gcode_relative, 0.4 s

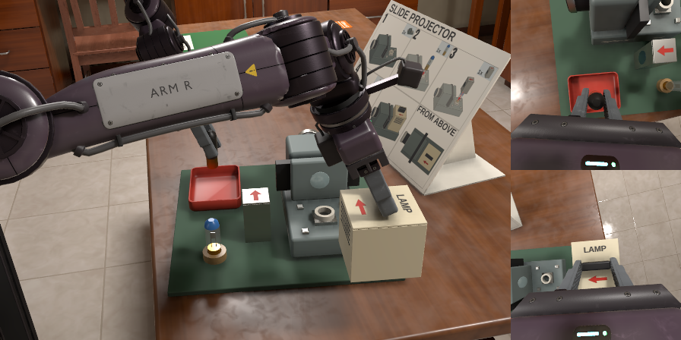R 561 -169 221, 41 0 -91, 0 -100 0, 49. L 329 181 115, 37 -7 -93, -17 -99 0, 24. Base. Camera 383 -789 639, 2 86 -51, 100 -5 -4

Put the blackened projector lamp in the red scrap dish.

T1 G91 G1 X0.4 Y-0.1 Z-0.3 A0.0 B0.0 C0.0 S39.1
T2 G91 G1 X-0.2 Y-0.5 Z-5.4 A0.0 B0.0 C0.0 S21.7
